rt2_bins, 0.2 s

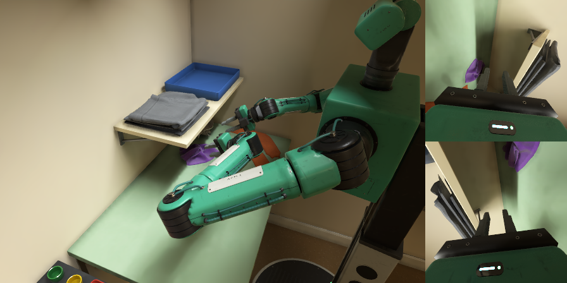R 568 -116 300, 78 34 -52, -53 -9 -85, 30. L 531 77 300, 85 -11 -52, 53 9 84, 30. Base. Camera 63 836 953, 43 -71 -56, -85 -53 2

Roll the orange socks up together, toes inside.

0 128 127 127 130 129 126 186 128 128 128 128 128 128 186 128 128 128
